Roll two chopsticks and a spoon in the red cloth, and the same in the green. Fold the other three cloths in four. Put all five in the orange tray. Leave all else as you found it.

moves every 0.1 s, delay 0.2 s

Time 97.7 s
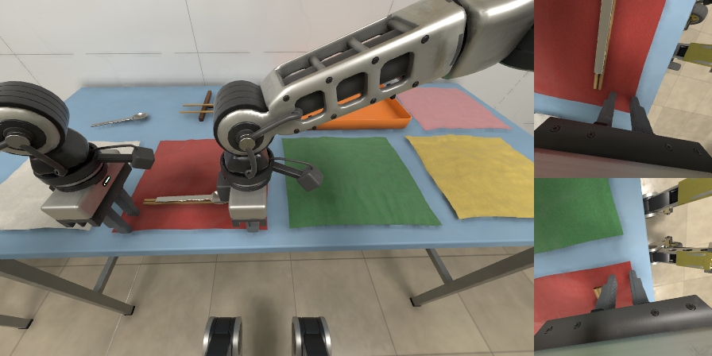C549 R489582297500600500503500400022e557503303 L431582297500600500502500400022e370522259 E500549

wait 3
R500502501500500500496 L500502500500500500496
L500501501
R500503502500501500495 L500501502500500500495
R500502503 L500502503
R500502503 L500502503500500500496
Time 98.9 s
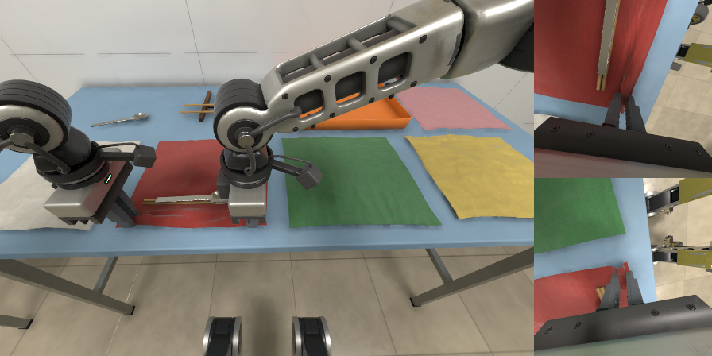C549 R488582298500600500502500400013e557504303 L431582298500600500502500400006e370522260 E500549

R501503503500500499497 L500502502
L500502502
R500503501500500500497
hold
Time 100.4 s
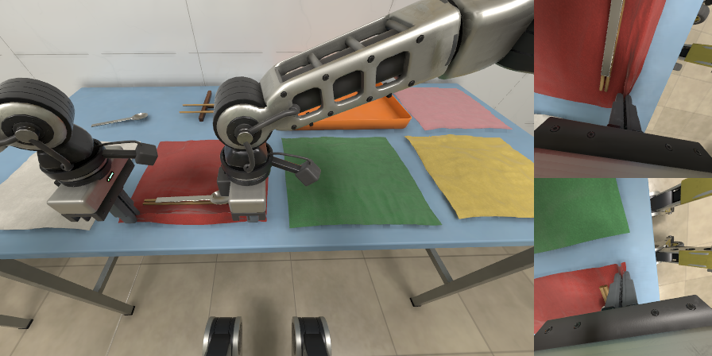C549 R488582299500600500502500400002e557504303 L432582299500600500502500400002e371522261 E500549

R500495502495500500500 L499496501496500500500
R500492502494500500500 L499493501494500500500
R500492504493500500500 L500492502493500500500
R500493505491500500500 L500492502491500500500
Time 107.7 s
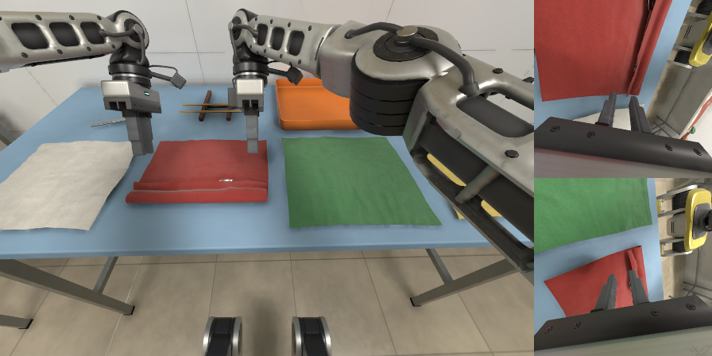C549 R488569332501584446502446416023e528521303 L431569331502584446502446416023e402513295 E500549

R499504524515500501500 L499505524516500500500
R500504522515501501500 L500505522515500500497
R499506520514500500497 L500506520514500500497
R500508519513500500500 L500507519513500500497
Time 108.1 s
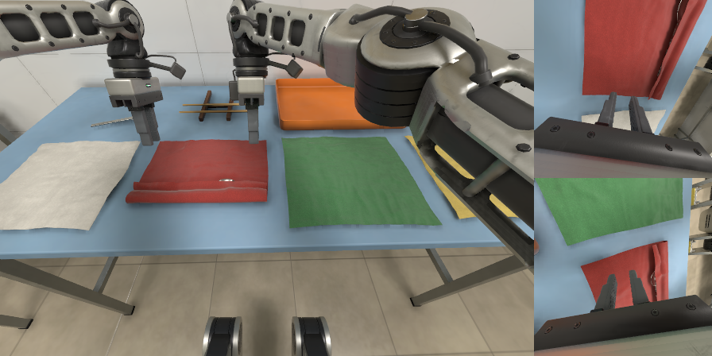C549 R488571344500595469502469405023e530517303 L430571343501595469502469405023e401511294 E500549

R499510517511500500500 L499510518511500500500
R500512516511500501500 L499513516510500501500
R500514514511500501500 L499514514510500501500e497500498
R500511511508500500500 L500512511509500500500
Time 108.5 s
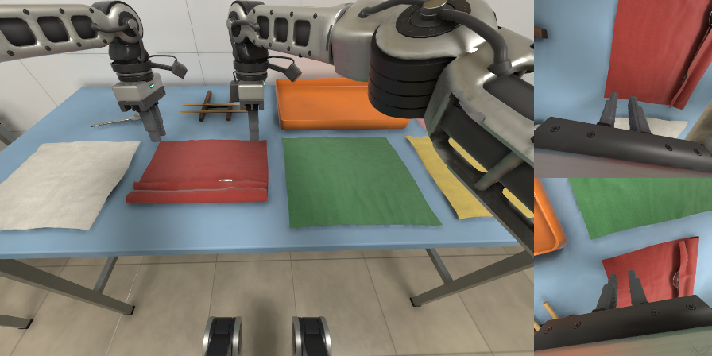C549 R488574351500599484502484401020e532516303 L430574350501599484502484401020e400512293 E500549

R499508507505500500500 L500508508506500500500
R499505503503500500500 L500505504503500500500
L500501501
hold
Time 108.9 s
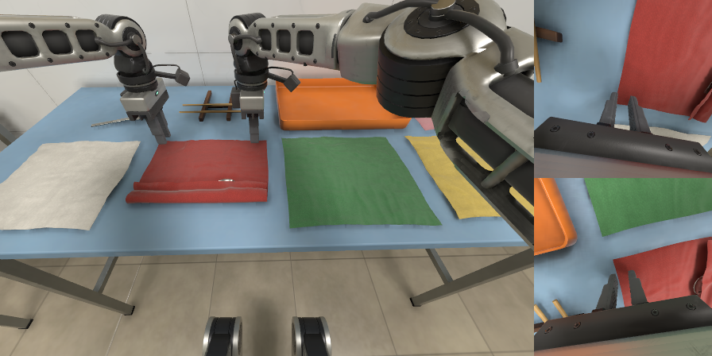C549 R487579355500600495503495400020e535516304 L430579354500600495502495400020e399512293 E500549

hold
R500502500 L500502500
R500504500 L500504500
R500506500 L500507501
R500507500 L500507501
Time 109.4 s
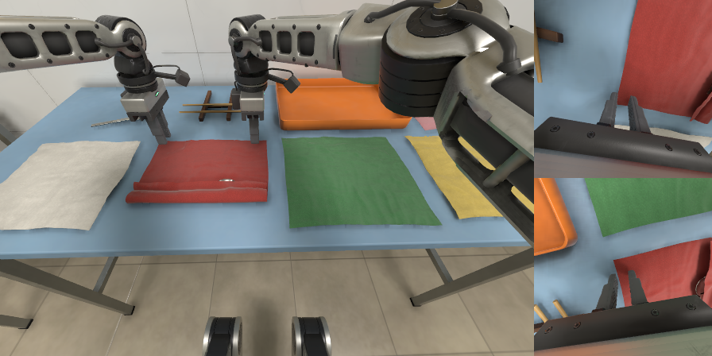C549 R487579355500600495503495400020e535516304 L430579354500600495502495400020e398512293 E500549

R500506500 L500506500
R500504500 L500504500
R500502500
L500501500
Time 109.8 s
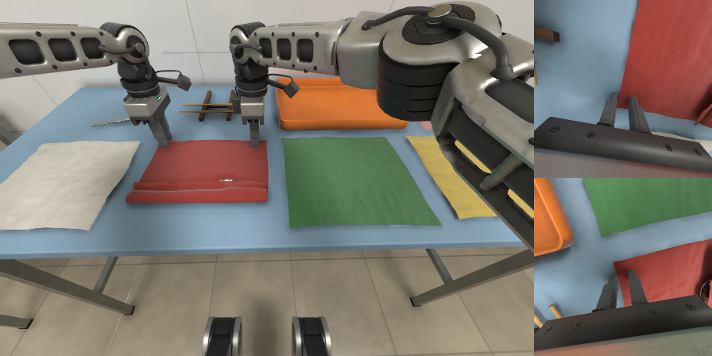C549 R487582355500600495503495400020e535517304 L430582354500600495502495400020e399514293 E500549

hold
hold
R500501500 L500501500
hold
R500502500 L500502500
hold
R500503500 L500503500
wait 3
R500503500500500500496 L500503499499500500496
R500503499
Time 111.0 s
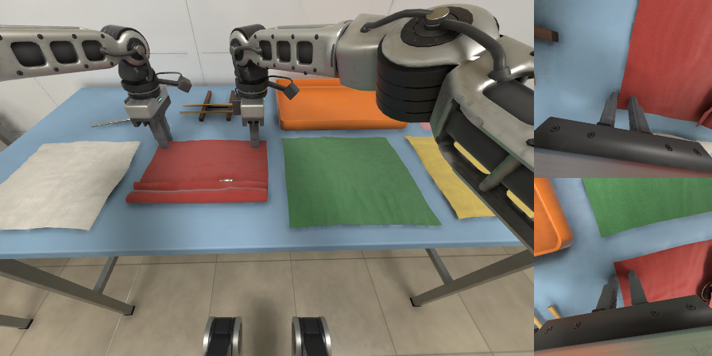C549 R487582355500600496503496400020e535517304 L430582355500600496502496400020e399514293 E500549

R500503497499500500495 L500503497499500500495
R500503496 L500502496500500500495
R500502497499500500497 L500503497500500500495
R500503497 L500503498499500500497
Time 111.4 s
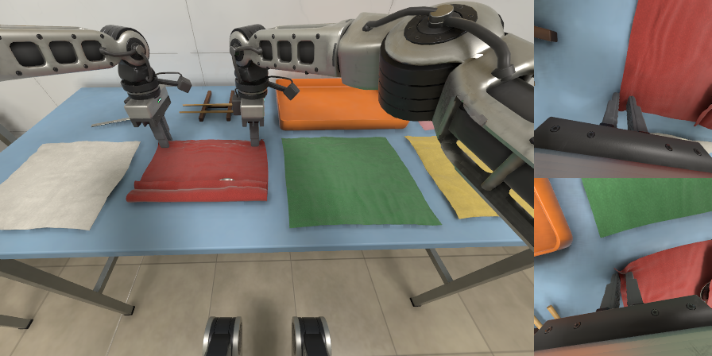C549 R487582354500600496503496400012e536517304 L430582354500600496502496400011e398514293 E500549

R500503498500500500497 L500503498499500500497
R500503498 L499503497
R500503498500500500497 L499503498500500500497
hold
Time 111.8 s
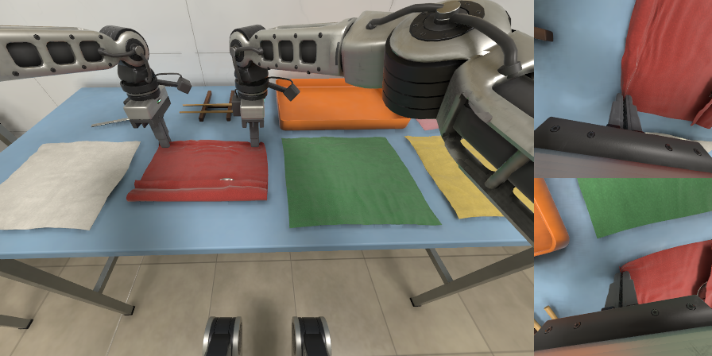C549 R487582353500600496503496400002e537516305 L430582353500600495502495400003e398514293 E500549

L500503499
R501503499499500500504 L500504499500499500504
R501504499
L499503499499500500500
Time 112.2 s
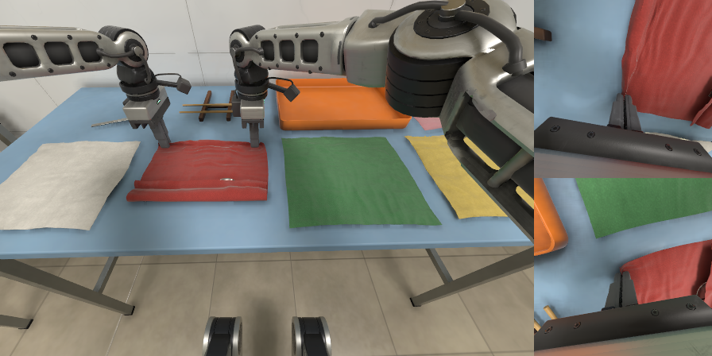C549 R487582353499600496503496400002e538516305 L430582353500600496502496400002e397514292 E500549

R500504500
hold
L500504500
hold
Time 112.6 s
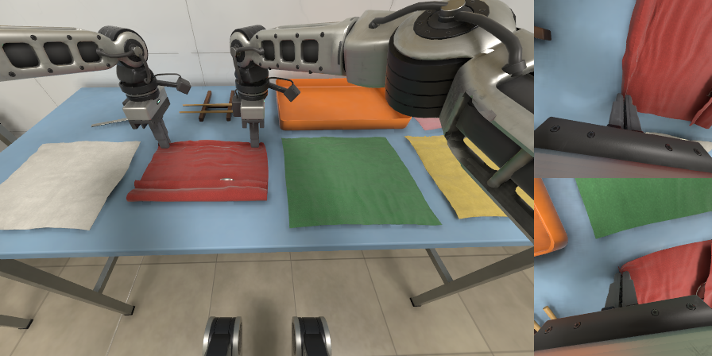C549 R487582353499600495503495400002e537516305 L430582352500600496502496400002e397514292 E500549

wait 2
R500498499501500499500 L499498499501500500500
R500491498502500499500 L499492497502500500500
R501483496503501499500 L500483495503500500500
R501477495504501500500 L500477493504500500500
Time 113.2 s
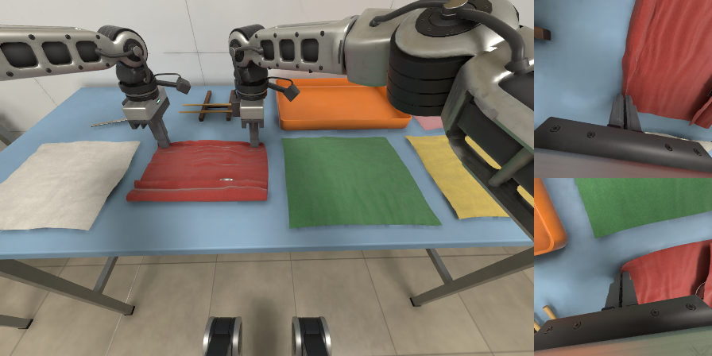C549 R487582352500600496503496400002e538516304 L430582352500600496502496400002e397513292 E500549

R501476493504500500500 L500476491504500500500
R500476491504500500500 L500476490503500500500
R500477488504500500500 L500477488503500500500
R501478486503500500500 L500478487504500500500
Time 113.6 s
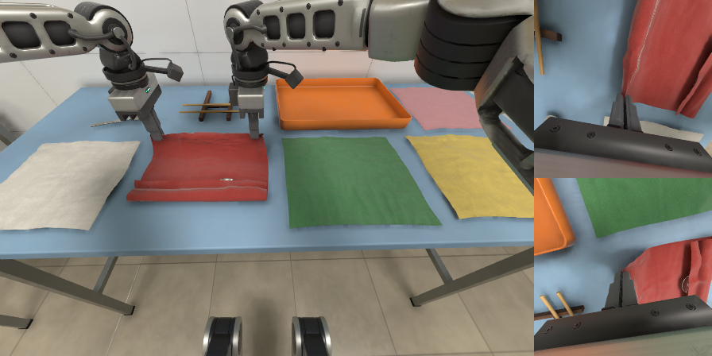C549 R488572350500600502502502400002e542508304 L430572349500600502502502400002e392509287 E500549

R501480485503500500500 L500480485504500500500
R500481484504500500500 L500481484504500500500
R500483482504500500500 L500483482504500500500
R501484480504500500500 L500484481504500500500
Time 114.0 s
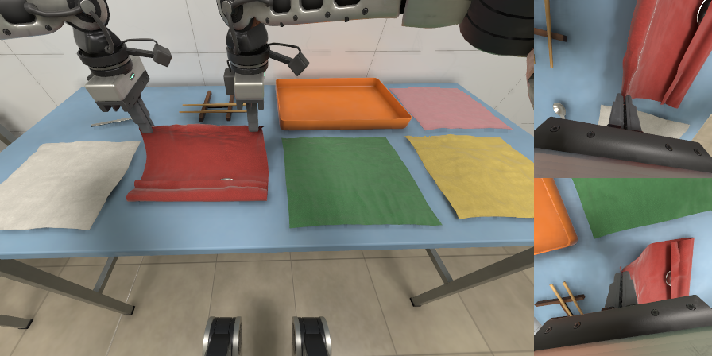C549 R488562343500600509502509400002e549498301 L430562342500600509502509400002e386505280 E500549

R501485479504500500500 L501485480504500501500
R501487478505500499500 L501487478504500501500e489494482
R501490477505500499500 L500490477505500500500
R500492476504500500500e507483489 L500492476504500500500
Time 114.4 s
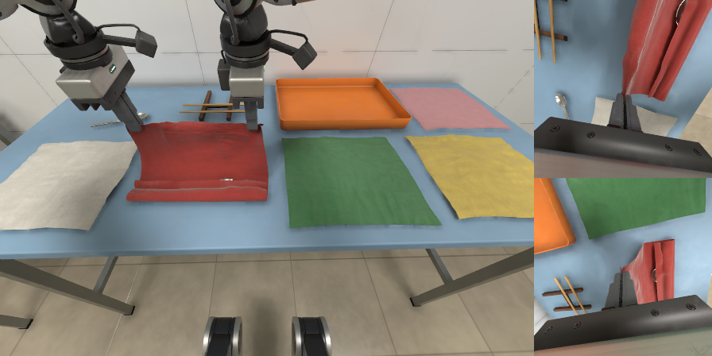C549 R488556335500599514502514401002e552492298 L431556334500599514502514401002e382504274 E500549

R501494476504500500500e506484489 L501494475504500500500
R501495476504500500500e505485490 L501495475504500500500
R501497475 L500497475503500500500
R500500475501500500500 L500500475
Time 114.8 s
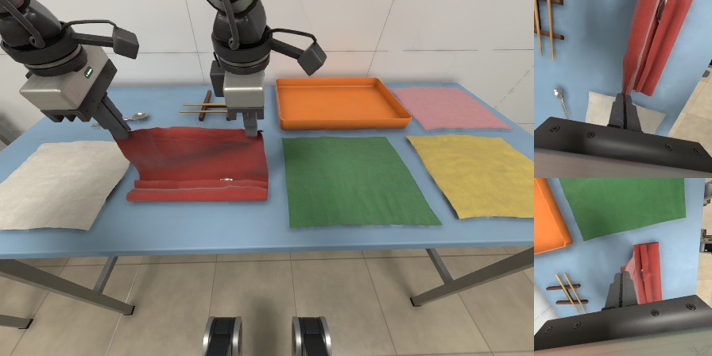C549 R488553325500598521502521402002e555484293 L431553324500598521502521402002e377504266 E500549

R501503475 L501503475
R501504474499500500500 L501505475498500500500
R501506475498500500500 L501506475
R500508477497500500500 L500508477497500500500
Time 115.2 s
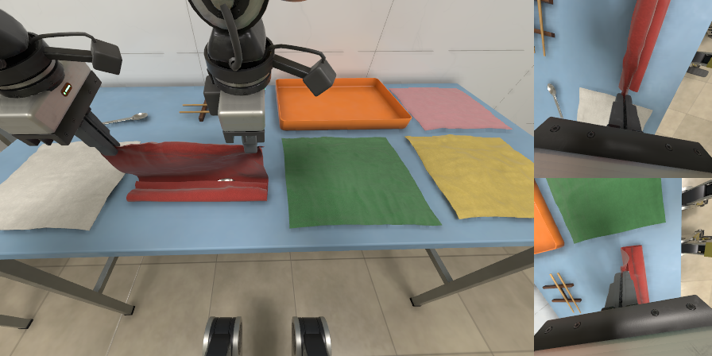C549 R489553313500597523502523403002e557480290 L431553312500597523502523403002e372507258 E500549

R500510478495500500500 L500510478496500500500
R500513480494500500500 L500513480494500500500
R501517481493500499500 L501516481493500500500
R501518483493500499500e496506504 L501518483493500500500
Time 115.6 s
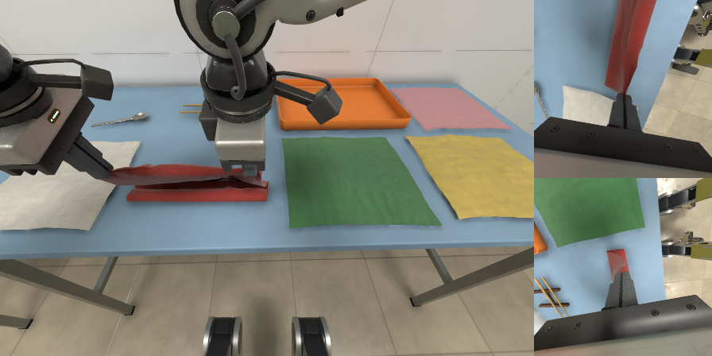C549 R489557304500598518502518402002e557480290 L431557303500598519502519402002e370509255 E500549

R500516487495500500500 L500516487495500500500e499503498
R500511491497500500500 L500512491496500500500e499500498
R500506495498500500500 L500506496
hold
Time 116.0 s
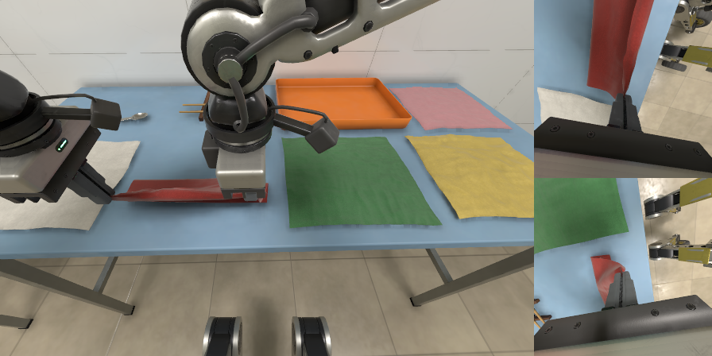C549 R489564298501600510502510401002e556482292 L431564297500600510502510401002e370512254 E500549

R500500500 L500500500
hold
hold
R501503498499500500500 L500503498499500500500
R501507496498500500500 L500506496498500500500
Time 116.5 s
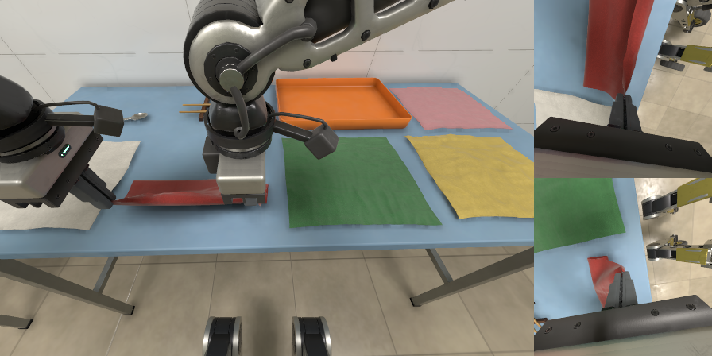C549 R489564297501600509502509400002e555483292 L432565296500600509502509400002e370511254 E500549

R500511495497500500500 L500510495497500500500
R500513494497500500500 L500513493497500500500
R500513493496500500500 L500514493496500500500
R500513493496500500500 L500514494496500500500
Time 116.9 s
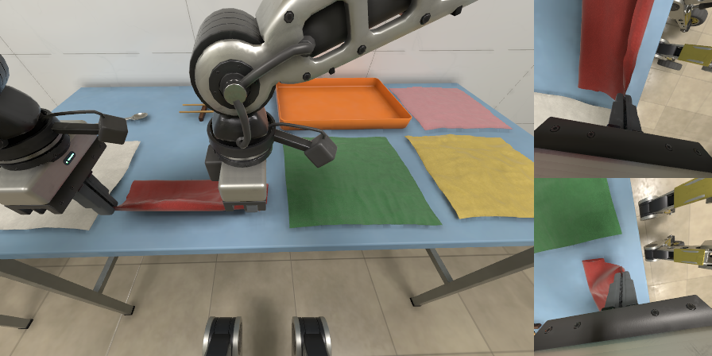C549 R489568295500600505502505400002e555484294 L432568294500600505502505400002e370512254 E500549

R500514494497500500500 L500514495497500500500
R500515495498500500500 L500514494498500500500
R500515495 L500514494
R500514496 L500514496
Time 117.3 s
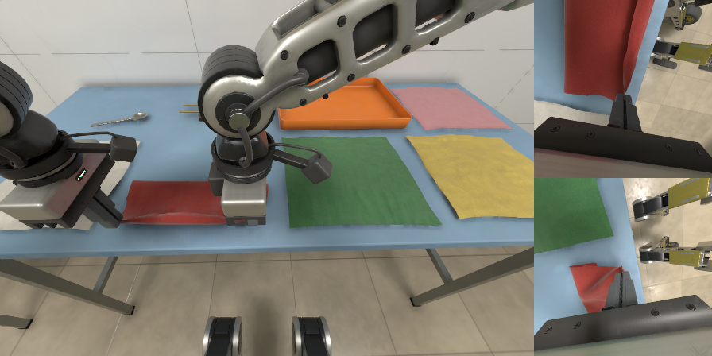C549 R489575292500600500502500400002e554489296 L432575291500600500502500400002e369515255 E500549

R501511497 L500511497
R500508498 L500508498
L500504499
R500501500
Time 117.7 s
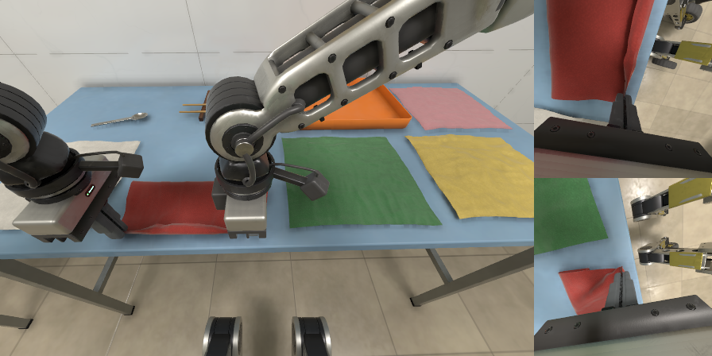C549 R489580291500600500502500400002e552490297 L432580290500600500502500400002e369516255 E500549

hold
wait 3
R500500499500500500510 L500500500500500500510
L500500499500500500509
R500499498 L500500498
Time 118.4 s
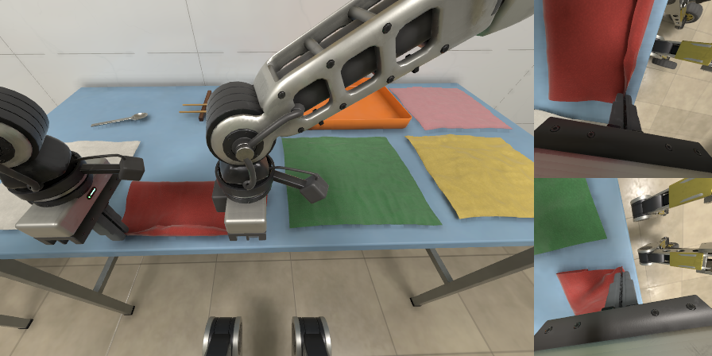C549 R489580291500600500502500400002e552491297 L432580290500600500502500400002e369516255 E500549

R500499498500500500507 L500500498500500500517
L500499498
R500499499 L500498499500500500507
R500496499 L500496500
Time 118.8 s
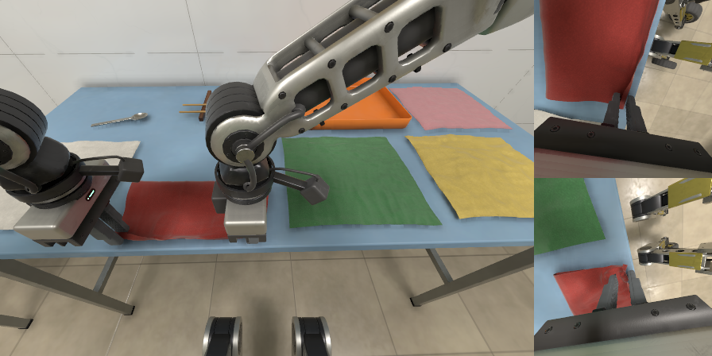C549 R489580290500600500502500400019e552490297 L432580289500600500502500400019e369517254 E500549

R500493499 L500494500
R500489500 L500489500
R500486500 L500486500
R500487500 L500487500
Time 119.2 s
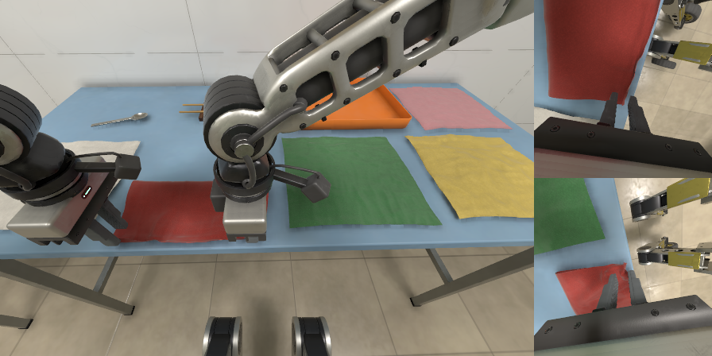C549 R489577290500600500502500400019e553489297 L432577289500600500502500400019e369516254 E500549

R500490500 L500490500
R500495500 L500494500
R500498500
hold
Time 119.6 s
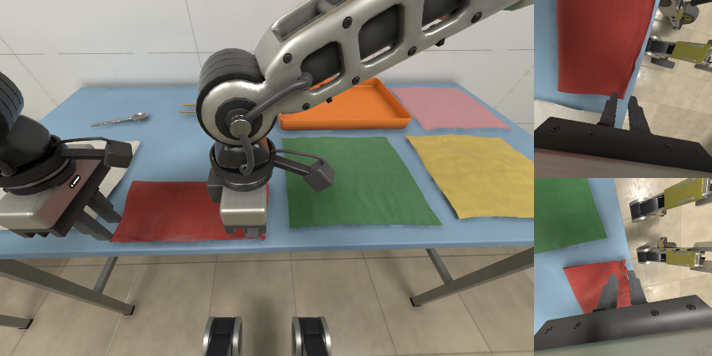C549 R489572290500600500502500400019e554488296 L432572289500600500502500400019e369515253 E500549

hold
R498498504500500500506 L494498505
R495495508500500500515 L487494511
R492493511 L480491517
R489492513500500500509 L476489522
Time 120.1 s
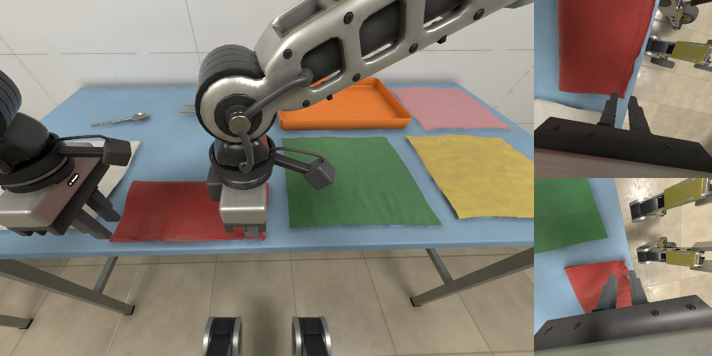C549 R489572290500600500502500400025e554487296 L431572289500600500502500400019e368515253 E500549

R487493514 L474490525
R485495515500500500509 L475491526
R484497515e485502501 L477493526e501495503
R483499515500500500506 L478494527500500500507e502493505
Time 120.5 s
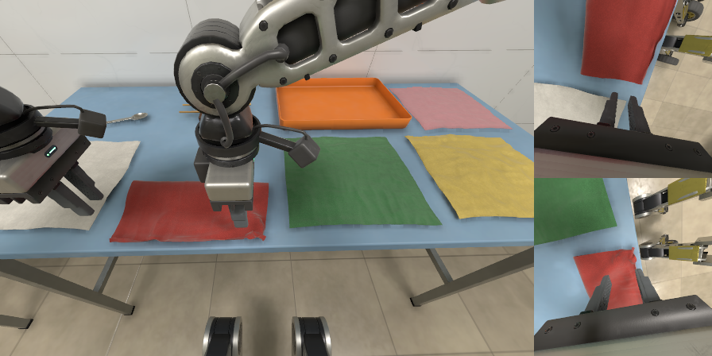C549 R483568296500600500502500400052e550489296 L420567300500600500502500400019e368517250 E500549

R482500515 L478494528
R480501514500500500505 L479495529500500500505
R478502514 L480496530
R476504514500500500506 L480497531501500501506
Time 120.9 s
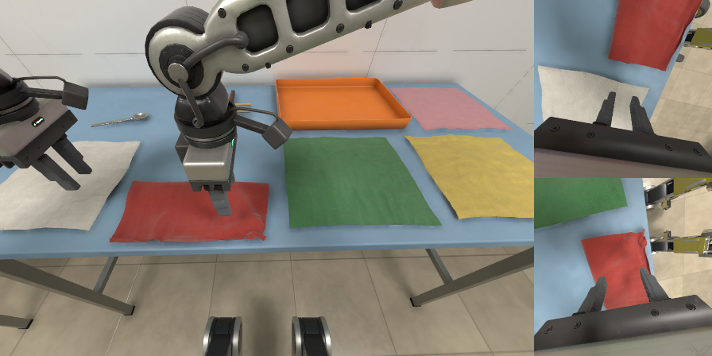C549 R476568303501600500502500400063e543491297 L410565312501600499502499400032e369514253 E500549

R474506514 L481498531
R473507513500500500503 L482498531
R478506511 L486498525
R485505508 L491499518
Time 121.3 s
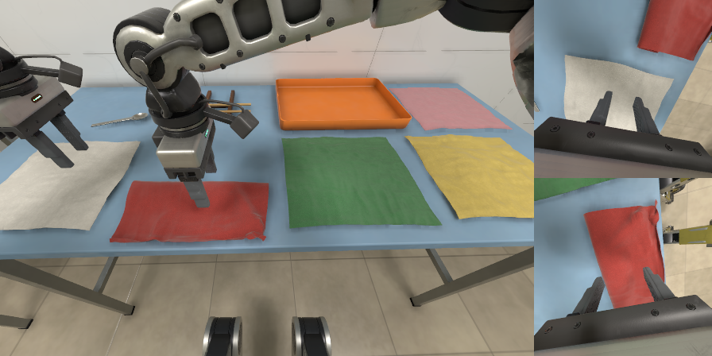C549 R465570309501600499502499400072e532497298 L402563325500600500502500400037e372512260 E500549

R492502504 L496500509
R497501501 L499500503500500500503
hold
hold
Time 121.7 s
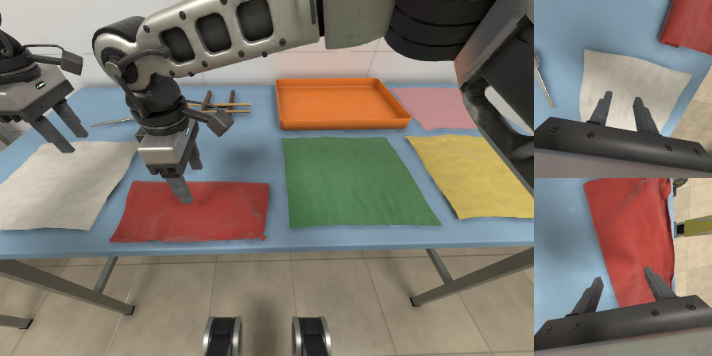C549 R460572312501600499502499400072e528499298 L399563331500600500502500400037e374511263 E500549

hold
hold
R500504501
R500509502
R500513502
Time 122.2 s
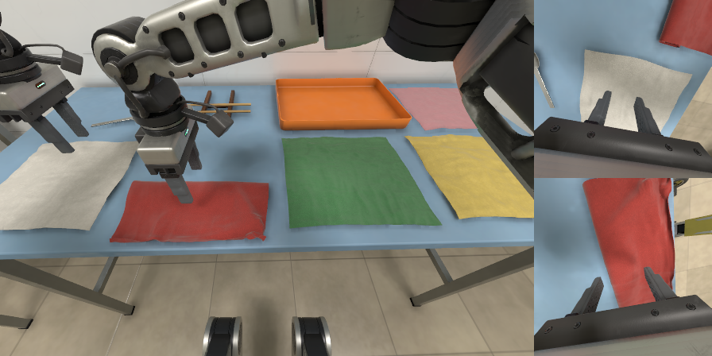C549 R460572312501600500502500400072e528500298 L399563331500600500502500400040e374511264 E500549

R500514502
R500514501
R500512500
R500510500
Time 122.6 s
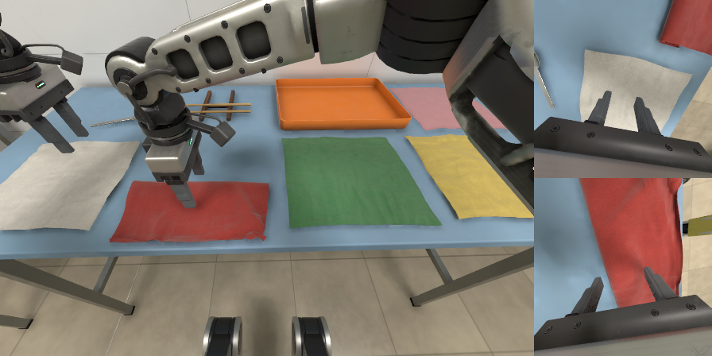C549 R460577312501600499502499400072e527502298 L399563331500600500502500400040e374511264 E500549

R500508500
R500506500
R500503500
hold
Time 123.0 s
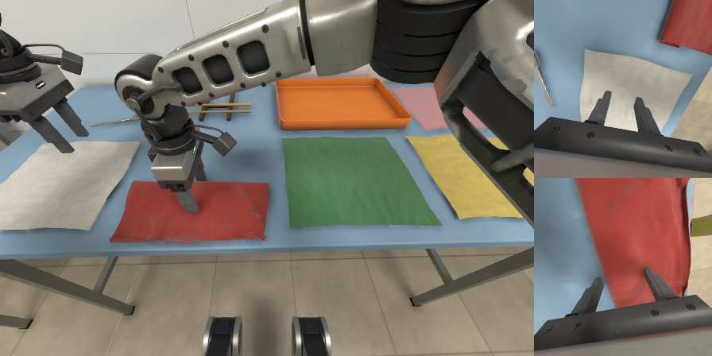C549 R460582312501600499502499400072e526505299 L399563331500600500502500400040e374511264 E500549

hold
R500501501500500500497
hold
hold
R500500500501500500497
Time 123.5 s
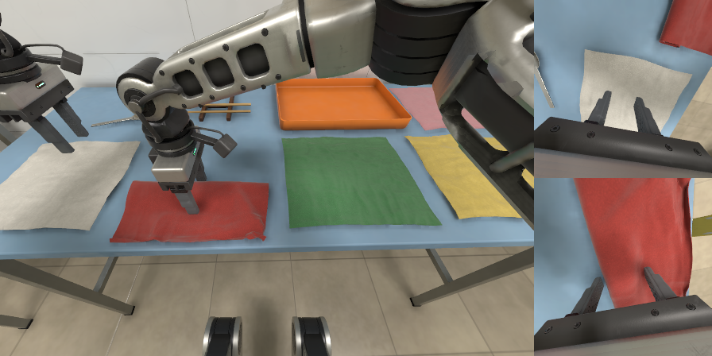C549 R460582313501600499502499400071e526505299 L399563331500600500502500400040e374511264 E500549

hold
R500499501500500500497
hold
R500500500500500500497
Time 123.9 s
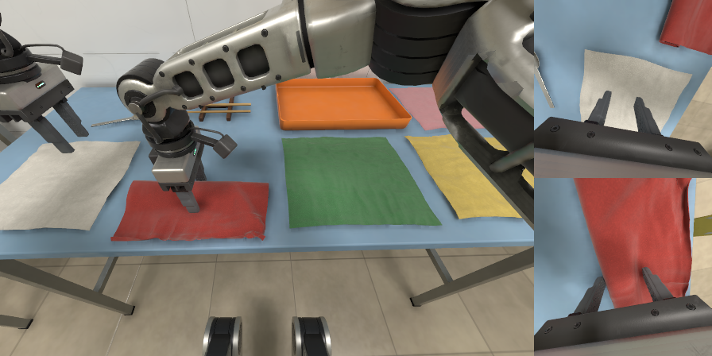C549 R460582313501600500502500400066e526505299 L399563331500600500502500400040e374511264 E500549

hold
R500500500500500500497
R500500501
R500500501500500500497
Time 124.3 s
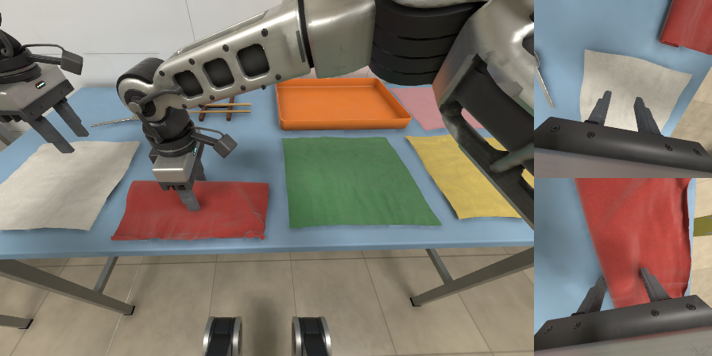C549 R460582313501600500502500400057e526505299 L399563331500600500502500400040e374511264 E500549

hold
R500500500500500500497
hold
R500500500500500500497
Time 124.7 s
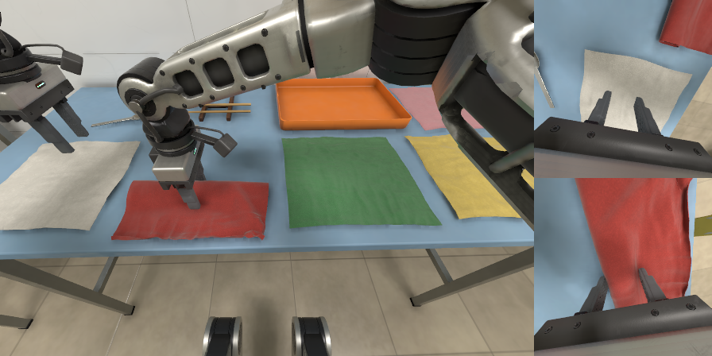C549 R460582313501600500502500400054e526505299 L399563331500600500502500400040e374511264 E500549

hold
R500500500500500500497
hold
hold
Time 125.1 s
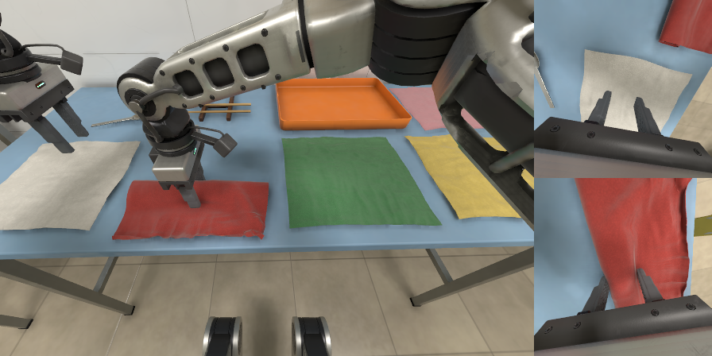C549 R460582313501600500502500400045e526505299 L399563331500600500502500400040e374511264 E500549

hold
R500500501500500500497
hold
R500501501500500500497
hold
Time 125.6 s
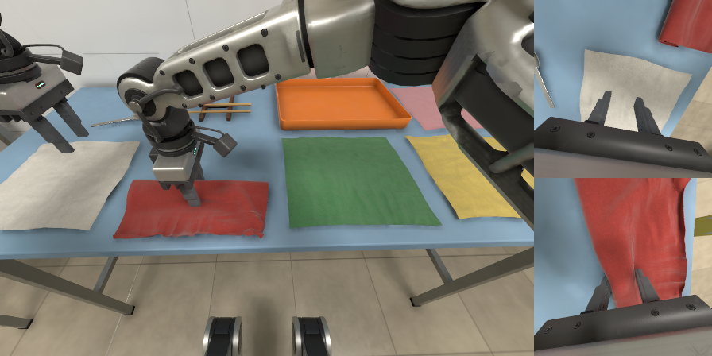C549 R460582313501600500502500400042e526505299 L399563331500600500502500400040e374511264 E500549

R500500500
hold
R500500500500500500497
hold
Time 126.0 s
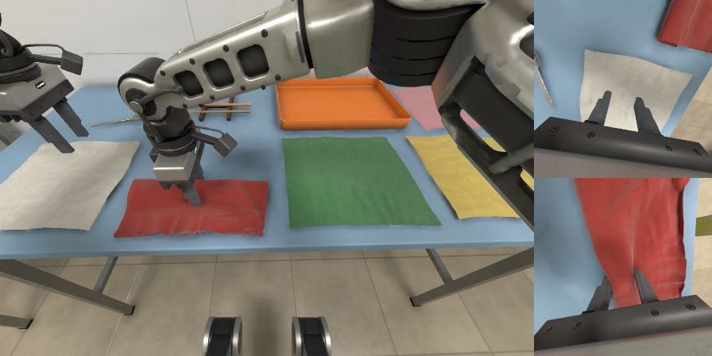C549 R460582313501600500502500400039e526505299 L399563331500600500502500400040e374511264 E500549

R500500500500500500497
hold
R500500500500500500497
hold
